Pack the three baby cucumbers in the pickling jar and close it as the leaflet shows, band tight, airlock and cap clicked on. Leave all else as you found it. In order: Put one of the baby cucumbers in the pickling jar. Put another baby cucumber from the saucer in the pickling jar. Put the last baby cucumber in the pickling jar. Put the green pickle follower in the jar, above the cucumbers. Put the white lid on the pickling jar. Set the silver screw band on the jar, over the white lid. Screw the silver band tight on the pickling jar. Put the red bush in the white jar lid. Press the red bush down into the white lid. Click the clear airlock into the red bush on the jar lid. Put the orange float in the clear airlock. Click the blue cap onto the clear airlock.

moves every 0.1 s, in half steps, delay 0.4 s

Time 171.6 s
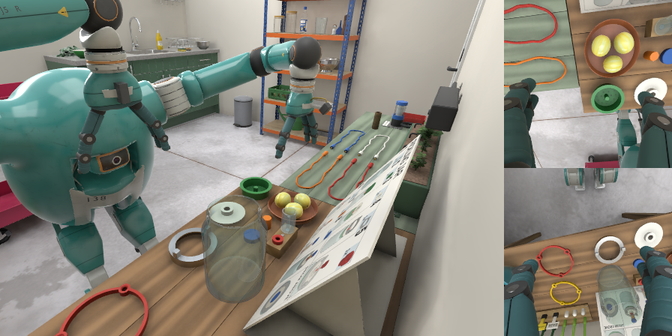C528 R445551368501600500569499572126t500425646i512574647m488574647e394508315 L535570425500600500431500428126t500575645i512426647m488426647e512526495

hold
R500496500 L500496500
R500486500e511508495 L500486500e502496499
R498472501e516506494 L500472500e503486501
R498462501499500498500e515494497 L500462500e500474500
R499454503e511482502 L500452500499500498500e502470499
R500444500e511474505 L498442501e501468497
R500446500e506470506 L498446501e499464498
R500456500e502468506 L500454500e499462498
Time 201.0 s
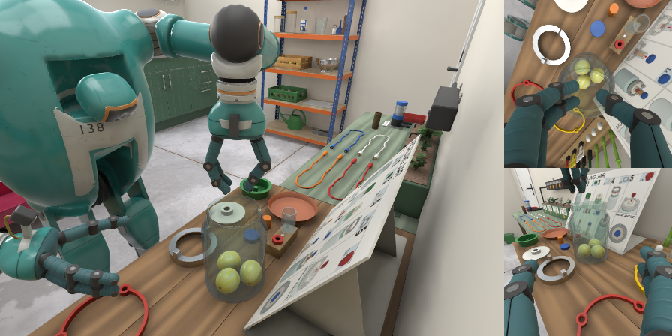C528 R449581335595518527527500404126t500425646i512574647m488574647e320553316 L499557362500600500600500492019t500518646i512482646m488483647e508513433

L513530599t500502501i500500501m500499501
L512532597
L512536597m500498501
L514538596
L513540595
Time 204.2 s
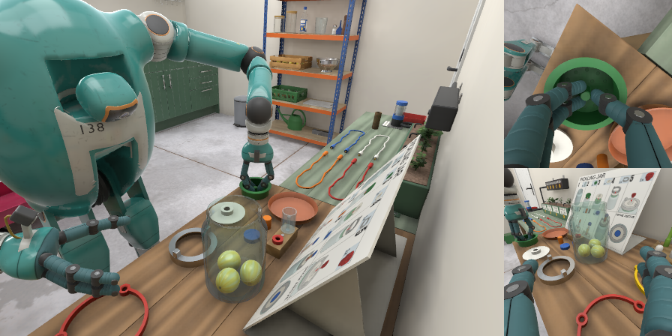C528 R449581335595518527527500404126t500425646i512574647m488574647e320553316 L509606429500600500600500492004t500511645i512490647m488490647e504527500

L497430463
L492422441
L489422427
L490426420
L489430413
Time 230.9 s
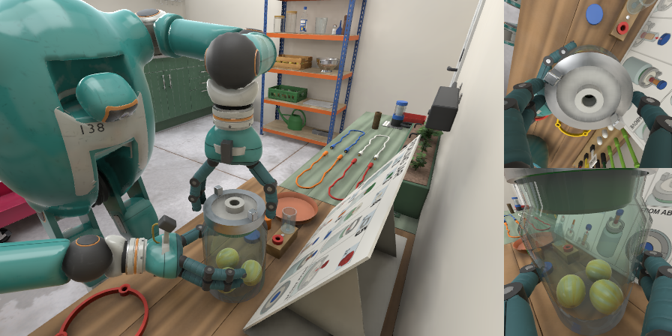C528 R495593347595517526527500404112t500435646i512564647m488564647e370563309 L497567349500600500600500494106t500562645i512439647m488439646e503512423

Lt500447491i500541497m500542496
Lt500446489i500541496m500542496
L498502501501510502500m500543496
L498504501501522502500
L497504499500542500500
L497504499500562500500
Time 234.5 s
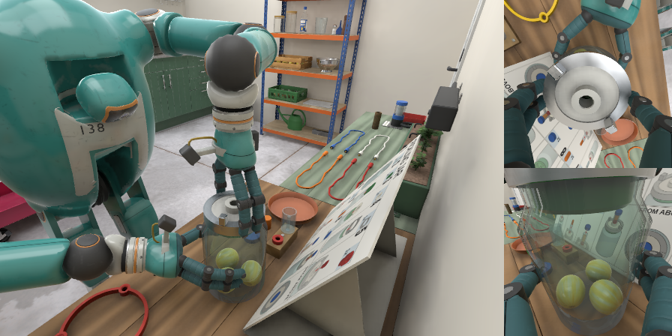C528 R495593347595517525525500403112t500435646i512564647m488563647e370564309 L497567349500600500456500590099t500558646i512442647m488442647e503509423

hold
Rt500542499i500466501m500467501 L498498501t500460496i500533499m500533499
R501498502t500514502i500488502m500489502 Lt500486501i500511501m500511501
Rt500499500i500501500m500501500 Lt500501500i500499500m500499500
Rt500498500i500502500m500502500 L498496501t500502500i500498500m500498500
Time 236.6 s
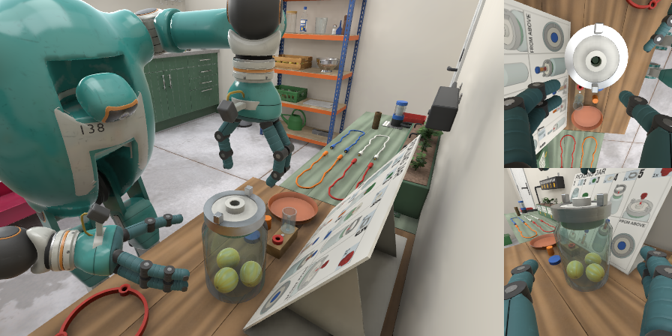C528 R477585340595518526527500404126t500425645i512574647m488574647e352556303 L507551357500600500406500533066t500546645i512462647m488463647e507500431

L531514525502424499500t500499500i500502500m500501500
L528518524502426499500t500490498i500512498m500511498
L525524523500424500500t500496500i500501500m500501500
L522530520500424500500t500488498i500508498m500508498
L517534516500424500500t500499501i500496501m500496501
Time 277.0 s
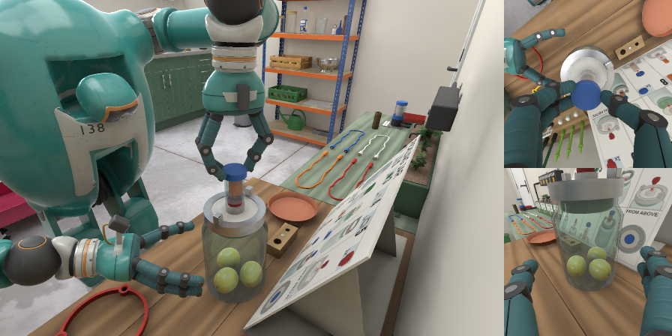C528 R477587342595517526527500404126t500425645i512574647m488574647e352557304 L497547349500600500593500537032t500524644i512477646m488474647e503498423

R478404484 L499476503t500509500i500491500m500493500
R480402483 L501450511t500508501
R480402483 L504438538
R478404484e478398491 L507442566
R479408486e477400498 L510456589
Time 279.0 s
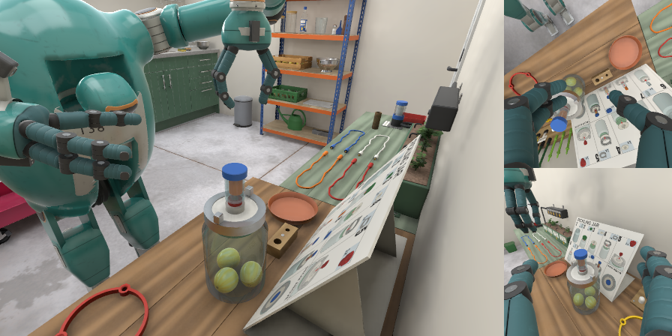C528 R464529332595517527527500404126t500425645i512574647m488574647e341499291 L501529385500600500593500537054t500536646i512465646m488465647e513487457

hold
hold
hold
hold
hold
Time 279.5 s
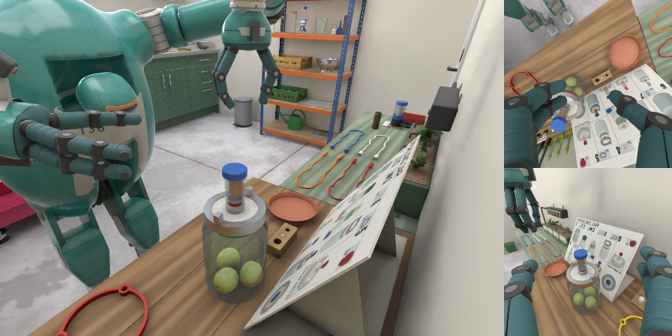C528 R464529332595517527527500404126t500425645i512574647m488574647e341499291 L501529385500600500593500537054t500536646i512465646m488465647e513487457

done
